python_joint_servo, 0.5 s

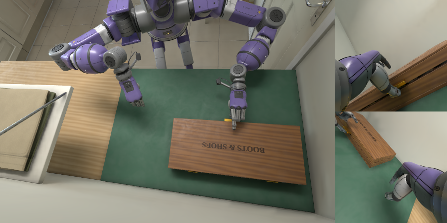R joints 140 64 -84 134 -105 81 -119, 470 -167 132, 0 0 -100, 98 18 0, 17, tips 15 24 125, 15 69 126, 7 43 74, -10 40 66. L joints 90 68 -68 118 -24 -34 98, 637 206 85, 76 -20 -61, -59 16 -79, 50, tips 15 -1 124, 15 -87 125, 6 -44 74, -10 -40 66. Torso joints 246. Base. Camera 829 30 838, -37 -11 -92, 13 98 -17
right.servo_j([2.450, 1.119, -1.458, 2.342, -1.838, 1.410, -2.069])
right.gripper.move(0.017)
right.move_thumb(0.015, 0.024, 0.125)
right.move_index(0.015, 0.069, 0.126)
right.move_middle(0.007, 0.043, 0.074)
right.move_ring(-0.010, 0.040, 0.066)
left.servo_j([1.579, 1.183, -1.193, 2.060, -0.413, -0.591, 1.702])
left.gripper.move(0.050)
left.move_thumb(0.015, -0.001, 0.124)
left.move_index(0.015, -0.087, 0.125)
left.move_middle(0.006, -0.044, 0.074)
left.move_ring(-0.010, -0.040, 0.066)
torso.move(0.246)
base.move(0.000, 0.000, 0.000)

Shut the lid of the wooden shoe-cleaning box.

right.move_thumb(0.015, 0.025, 0.125)
right.move_middle(0.006, 0.043, 0.074)
right.move_ring(-0.010, 0.040, 0.065)
left.servo_j([1.554, 1.174, -1.186, 2.049, -0.446, -0.590, 1.720])
left.gripper.move(0.030)
left.move_thumb(0.015, -0.011, 0.124)
left.move_index(0.015, -0.088, 0.125)
left.move_middle(0.006, -0.044, 0.073)
left.move_ring(-0.010, -0.040, 0.065)
